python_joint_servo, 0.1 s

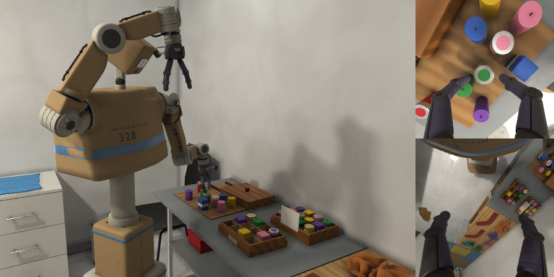R joints 161 -19 -126 52 58 104 -157, 239 57 709, 14 0 -99, 0 100 0, 126, tips 0 -74 146, 0 74 147. L joints 4 18 113 75 -51 -93 41, 24 650 93, 14 3 -99, 21 -98 0, 53, tips 0 35 146, 0 -34 146. Torso joints 680. Base. Camera 947 -972 781, -48 85 -21, 87 50 1
right.servo_j([2.805, -0.332, -2.195, 0.902, 1.019, 1.809, -2.736])
right.gripper.move(0.126)
right.move_thumb(0.000, -0.074, 0.146)
right.move_index(0.000, 0.074, 0.147)
left.servo_j([0.065, 0.309, 1.966, 1.315, -0.885, -1.620, 0.714])
left.gripper.move(0.053)
left.move_thumb(0.000, 0.035, 0.146)
left.move_index(0.000, -0.034, 0.146)
torso.move(0.680)
base.move(0.000, 0.000, 0.000)

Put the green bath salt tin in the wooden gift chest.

left.servo_j([0.042, 0.308, 1.941, 1.283, -0.867, -1.581, 0.721])
left.move_index(0.000, -0.035, 0.146)
